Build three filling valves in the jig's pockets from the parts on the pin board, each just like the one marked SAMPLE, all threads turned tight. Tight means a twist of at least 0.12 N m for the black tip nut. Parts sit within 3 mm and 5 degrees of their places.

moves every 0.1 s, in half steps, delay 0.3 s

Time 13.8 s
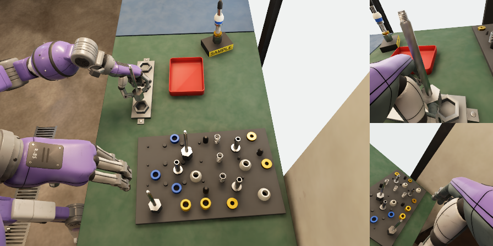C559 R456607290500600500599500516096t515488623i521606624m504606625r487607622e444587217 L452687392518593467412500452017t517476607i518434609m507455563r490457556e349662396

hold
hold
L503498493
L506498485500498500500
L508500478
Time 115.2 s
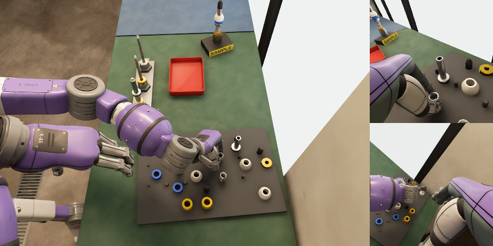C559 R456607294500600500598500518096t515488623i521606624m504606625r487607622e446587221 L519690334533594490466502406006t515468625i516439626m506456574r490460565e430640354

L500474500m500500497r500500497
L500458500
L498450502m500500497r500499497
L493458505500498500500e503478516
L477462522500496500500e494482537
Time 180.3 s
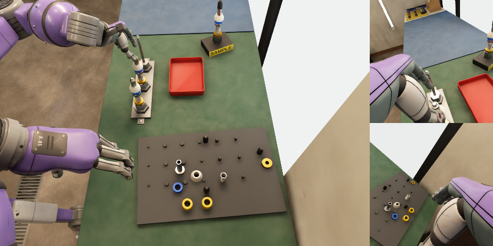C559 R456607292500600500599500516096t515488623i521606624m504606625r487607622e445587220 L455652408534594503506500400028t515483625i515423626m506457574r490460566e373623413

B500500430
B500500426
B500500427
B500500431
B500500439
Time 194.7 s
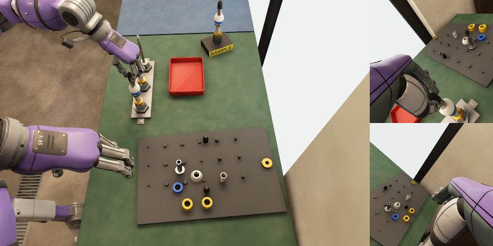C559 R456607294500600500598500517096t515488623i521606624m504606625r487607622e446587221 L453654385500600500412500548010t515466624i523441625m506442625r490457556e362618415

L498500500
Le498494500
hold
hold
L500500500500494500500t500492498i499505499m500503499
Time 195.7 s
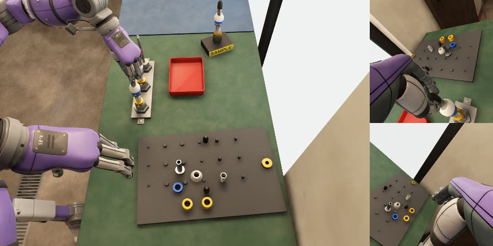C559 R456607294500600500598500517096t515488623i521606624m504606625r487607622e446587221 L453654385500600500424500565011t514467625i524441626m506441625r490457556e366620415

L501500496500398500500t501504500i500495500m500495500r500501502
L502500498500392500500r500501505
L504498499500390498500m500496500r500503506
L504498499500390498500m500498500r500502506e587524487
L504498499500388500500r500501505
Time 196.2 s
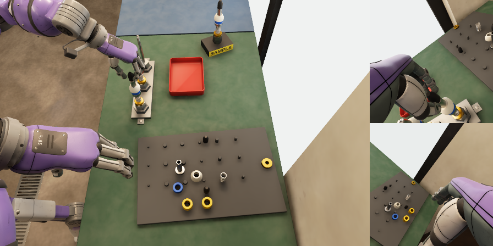C559 R456607294500600500598500517096t515488623i521606624m504606625r487607622e446587221 L452655385499600500400499492020t515471624i524435626m506436626r490458557e360617415

L502500500500394500500e605520472
L502500498500410502500r500500502e591492472
L502500498500432502500e558448484
L500500500500442502500e546422484
L498500502500442502500e539416481
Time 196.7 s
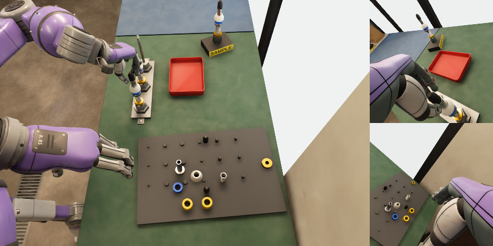C559 R456607294500600500598500517096t515488623i521606624m504606625r487607622e446587221 L453654385501600499450500413024t515472624i524434626m506433626r490460565e381623411

L500500502500426502500e550410469
Re500500498 L502500502500410502500e556416458
L500498502502434500500
L498498502502472500500e514484487
hold
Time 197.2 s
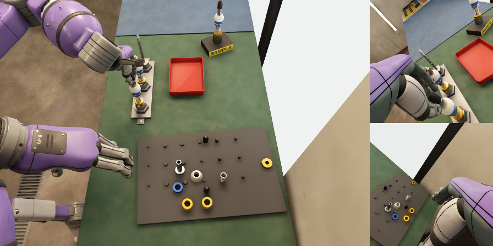C559 R456607294500600500598500517096t515488623i521606624m504606625r487607622e446587221 L453654385500600499509499400024t515472624i524434626m506433626r490460566e395605406

L500500500
Lt500498500i500504500m500503500
Lt500495500i500507500m500505500
Li500507500m500505500e500492498
Lt500495500i500507499m501506500
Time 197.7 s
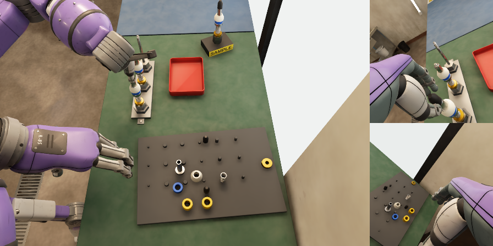C559 R456607294500600500598500517096t515488623i521606624m504606625r487607622e446587221 L453654385500600500530500405024t515472624i524434626m506433626r490460566e400599402

L500500498t500501500i500507499m501505500
Lt500501500i500502500m500506500
Lt500497499i499502499m500501499
Lt501490498i499502499m500501499r500500499
Lt501486496i499505498m500502498r500500497
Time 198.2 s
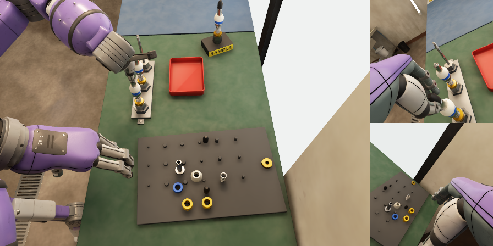C559 R456607294500600500598500517096t515488623i521606624m504606625r487607622e446587221 L453654385500600500530500405013t515470625i524443626m507441626r490460566e400598402

Lt501490497i499505498
Lm499505498r500500497
L500500500500508500500t501492498r500500497
L500500498500518500500
L500500498500548500500m500504498r500499497
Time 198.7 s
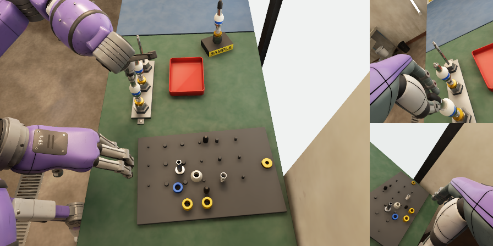C559 R456607294500600500598500517096t515488623i521606624m504606625r487607622e446587221 L453654385500600500530500404011t515467624i524442626m507441625r490460563e400598402

L500500500498580500500e446502529
L498500500498598500500t500491497r500499497
L498500500500600500500t500489497i499506498e415514539
L498500500500602500500t500488497i499507498m500504498r500499498
L498500500500602500500m500505498
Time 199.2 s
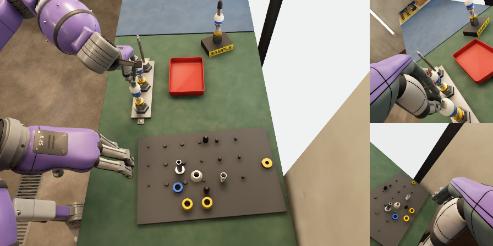C559 R456607293500600500598500517096t515488623i521606624m504606625r487607622e446587221 L453654385500600500488500401010t516467624i524442625m506442625r490459559e394598405

L498500500500602498500i498507498r500499499
L498500500500600498500r500499499
L498500502498602500500
L500500502498602500500
L500502502498600500500
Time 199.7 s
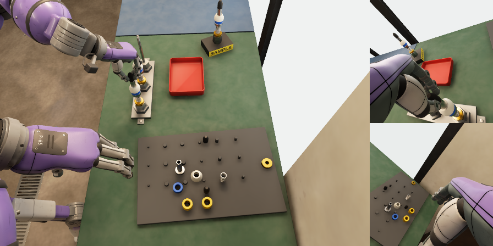C559 R456607294500600500598500517096t515488623i521606624m504606625r487607622e446587221 L453654384500600500409500458010t516466624i524442626m506441625r490457556e366608415

L500500502498598498500
L501500504498598498500e514492500
L501500504500596500500
L502500502500570498500
L502500498500534498500
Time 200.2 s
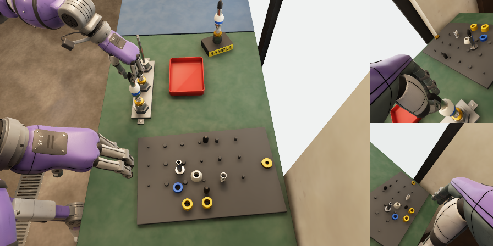C559 R456607293500600500598500517096t515488623i521606624m504606625r487607622e446587221 L453654385500600500407500537010t516466624i524442626m506441625r490457556e360611415

Lt499489496
hold
Lt499490497m500505498
L500500500500496500500t500496499i499503499m500502499
L500500500500490500500t501500500i500499500m500499500
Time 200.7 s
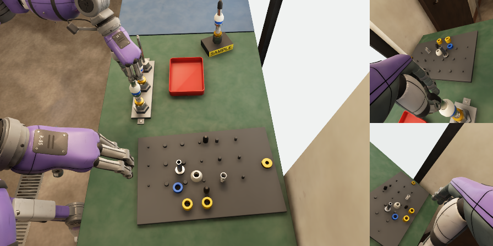C559 R456607293500600500598500517096t515488623i521606624m504606625r487607622e446587220 L453654385500600500429500571010t516466624i524442626m506441625r490457556e365609415

L500500500500470500500t500501500
L498500500500448502500t500501500i500498500m500498500
L498500500500430500500t500502500i500498500m500498500
L500500500500416500500t501504500i500496500m500496500
L500500498500406500500t500505500i500493500m500495500r500502504
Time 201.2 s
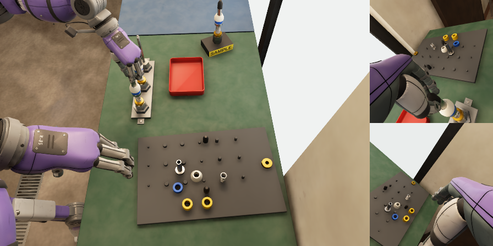C559 R456607294500600500598500517096t515488623i521606624m504606625r487607622e446587220 L453655385500600500419500559013t515468624i524441626m506440626r490457556e364610415

Re498500500 L502500498500400500500t500503500i500495500r500501505e514488500
L502500498500398500500r500501505
L502498500500394498500r500501506
L502500500500390500500e583460486
L504500499500388500500r500501504
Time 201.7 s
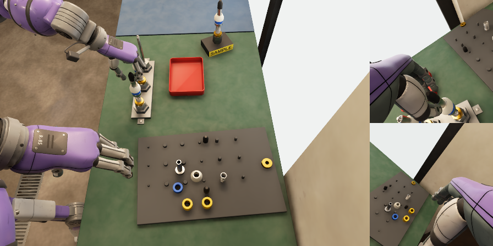C559 R456607294500600500598500517096t515488623i521606624m504606625r487607622e446587220 L453655385499600500401499484024t515473624i524434626m506434626r490458560e361610415

L504498499500388500500e608456466
L502500500500390502500
L502502500500390502500e598468453
L500504498501388504500e586456447
L500500500500402502500e567458450
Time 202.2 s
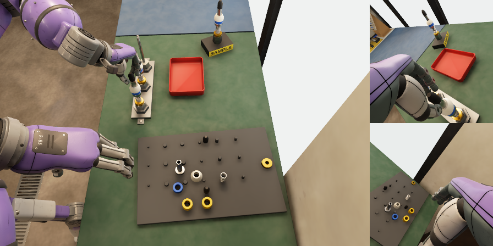C559 R456607294500600500598500517096t515488623i521606624m504606625r487607622e446587220 L453654385501600499459500409024t515473624i524434626m506433626r490460566e382601411

L500498500500440502500
hold
L500500500500498500500
hold
hold
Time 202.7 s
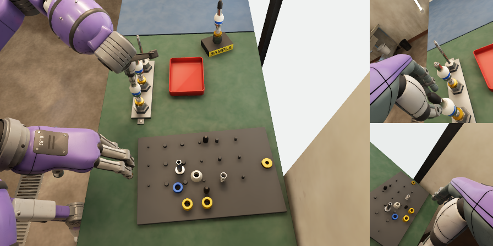C559 R457607293500600500598500517096t515488623i521606624m504606625r487607622e446587220 L453654385500600500533500406024t515473624i524434626m506433626r490460566e400592400

hold
Lt500499500i500504500m500502500
Lt500495500i500507500m500506500
Li500507499
Lt500495500i500508499m500506500
Lt500495500i499507500m500506500
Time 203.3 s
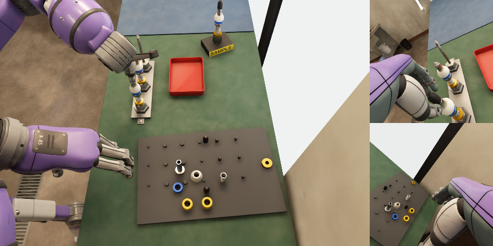C559 R456607294500600500598500517096t515488623i521606624m504606625r487607622e446587220 L454654385500600500533500406024t515473624i524434626m506434626r490460566e400592400

Lt499498500i499501500m500506500
Lt500497499i499502499m500502499
Lt501492498i499504498m500502498r500500499
Lt501489497i499506498m500503497r500500497
L500500500500506500500t501491497i499505498
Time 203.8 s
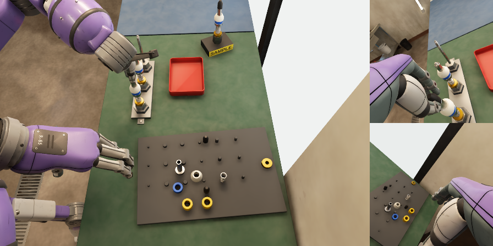C559 R456607294500600500598500517096t515488623i521606624m504606625r487607622e446587220 L454654385500600500533500406012t515469625i524442627m506442626r490460566e400592400

L500500498500514500500r500500497
L500500500500542500500r500500497
L500500500500576500500t500492498e452502528
L498500500500598500500i499506498r500499497
L498500498500602500500t500490497m499505498r500499497
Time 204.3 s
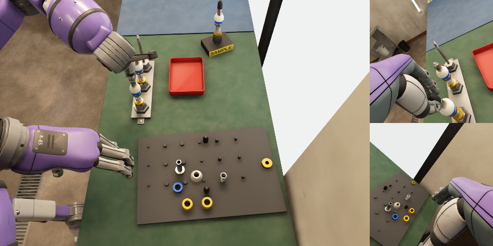C559 R456607294500600500598500517096t515488623i521606624m504606625r487607622e446587220 L454655385500600500529500404011t516467624i524442626m507441625r490460563e400592400

L498500498500602500500t500489497i499507498
L498500500500604500500r500499498
L498500502500604500500r500499498
L498500502500602500500
L498500500498600498500r500499499
